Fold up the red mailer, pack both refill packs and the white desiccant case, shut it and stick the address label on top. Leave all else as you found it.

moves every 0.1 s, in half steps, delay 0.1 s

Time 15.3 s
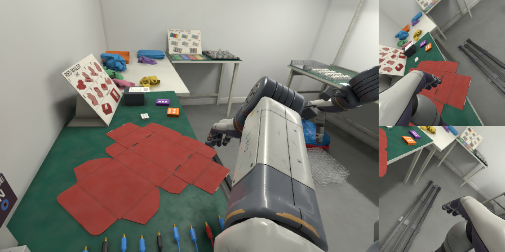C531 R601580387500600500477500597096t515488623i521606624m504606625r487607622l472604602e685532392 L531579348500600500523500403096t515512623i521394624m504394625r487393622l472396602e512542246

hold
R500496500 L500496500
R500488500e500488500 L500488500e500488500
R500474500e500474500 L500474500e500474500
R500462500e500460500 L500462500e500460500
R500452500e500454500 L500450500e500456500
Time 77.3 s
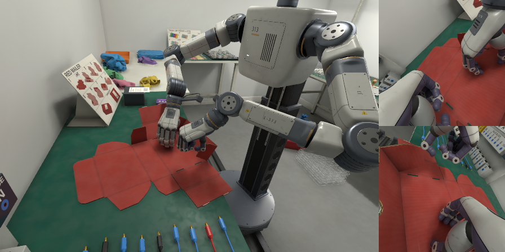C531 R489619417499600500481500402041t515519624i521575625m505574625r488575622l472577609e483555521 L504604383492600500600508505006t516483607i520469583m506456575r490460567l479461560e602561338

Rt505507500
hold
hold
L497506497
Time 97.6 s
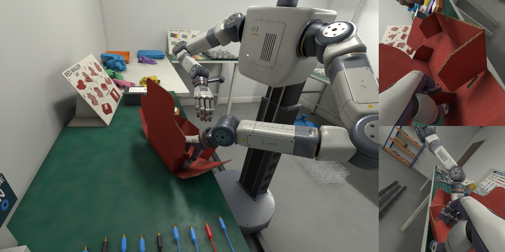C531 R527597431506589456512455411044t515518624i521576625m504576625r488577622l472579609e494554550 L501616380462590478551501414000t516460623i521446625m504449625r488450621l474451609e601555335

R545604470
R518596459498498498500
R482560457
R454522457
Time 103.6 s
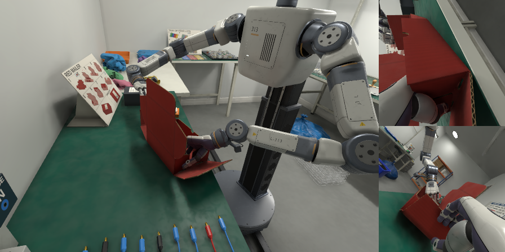C531 R463598449519578441555441440032t515523625i521570625m504570625r488571622l472573609e489550546 L501617380441562448562493422000t514459623i521447625m501449625r488450621l474450608e614573346

R543508427487498499500m499501500
R539512436492498502500 Li498520490m504513493
R535516445497500503500
R534524460m500499500
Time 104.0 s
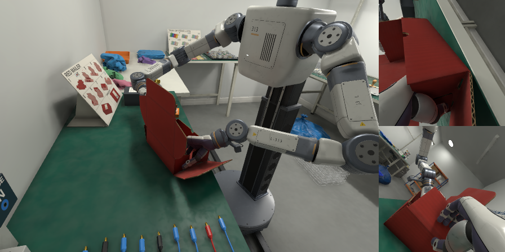C531 R472598435521572434555436447032t515523625i521570625m503571625r488571622l472573609e492560540 L501617380441562448562493422000t514459623i521447625m501449625r488450621l474450608e614573346

R534532470505502505500 Li499521489m504513492
R527530482515504511500i501503501m501499500
R519524486526508517500e486472511
R508516488533510519500i501502500
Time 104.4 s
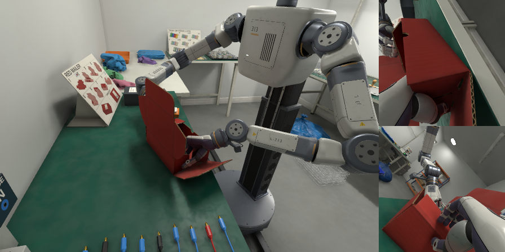C531 R478603429518575436556439444032t515523625i520570625m504570625r488571622l472573609e493562538 L501617380441562448562493422000t514459623i520447625m502449625r488450621l474450608e614573346

R506518490537512521500
R504520491537512521500i501499500
R504522491538510522500i501498500
R504526491537510521500i500497500
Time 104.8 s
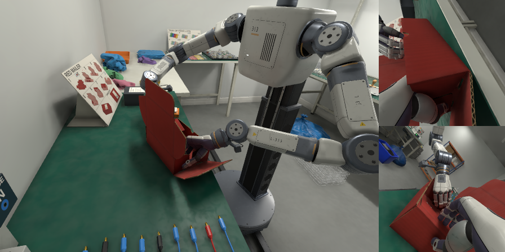C531 R479606428502590456558464427034t515523625i521573626m504571625r488571622l472573609e487552538 L501617380441562448562493422000t514459623i520447625m503449625r488450621l474450608e614573346

R504530491537510521500
R503536493535510519500i500497500e470462464
R503538495531508520500
R502538498526506515500i500497500
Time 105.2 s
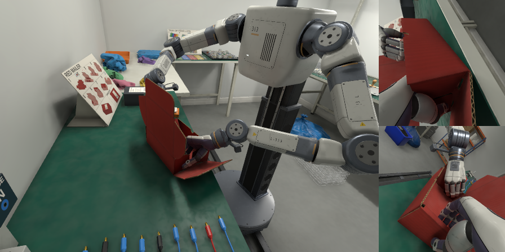C531 R480612427487597479557490418033t515523625i521571626m504571625r488571622l472573609e481545532 L501617380441562448562493422000t514459623i520447625m503449625r488450621l474450608e614573346

R502534498518504508500i500497499 Lt504464480r501506496
R498524498511504504500
hold
hold
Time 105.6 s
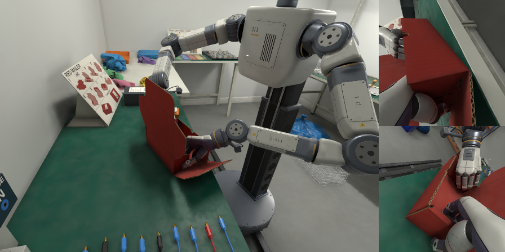C531 R480618428481598490554502416032t515523625i521569625m504570625r488571622l472573609e480545528 L501617380441562448562493422000t514459623i520447625m503449625r488450620l474450608e614573346

Ri499499500
hold
Rt500506500i500501501m500495500r500495500l500495500
R496502501498498498500i500501500
R497502503495498497500t500506500i500501500m500499500r500495500l500495500 Lm502514491r501505497
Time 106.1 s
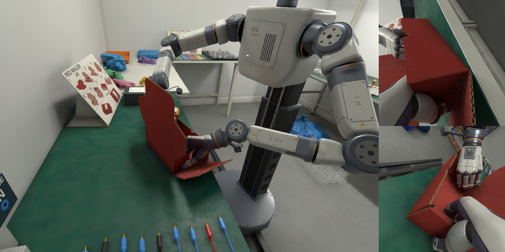C531 R480618428481598490555502416029t515526625i521570626m504568626r488567622l472569609e480545528 L501617380441562448562493422000t514459623i520447625m503449625r488450620l474450608e614573346

R495500505493498495500t501515495i500491498m500496498r500497500l500496500
R495500505490498492500t503530488i500483496m500491496r500496499
R493500506488496490500t506540480i499478493m500487495r500492497 L501514496
R497498503485496489500t505535482m500492497r500494498
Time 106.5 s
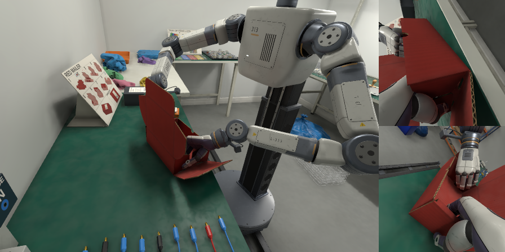C531 R479618430486598484556494417004t516540621i521559623m504560622r488561621l472566609e481546532 L501617380441562448562493422000t515460624i521447625m506449625r489451619l474450608e615573346

R498496500483496489500t504529485i499484494m500493498l500497500
R497496503483496489500i500483493m500492497l500496500 Lm499513492r500503498l499500500
R497498503483496489500i500481493m501490497r501496499l500496500
R497500503488498492500t505529484i499480492m501489496l501497499
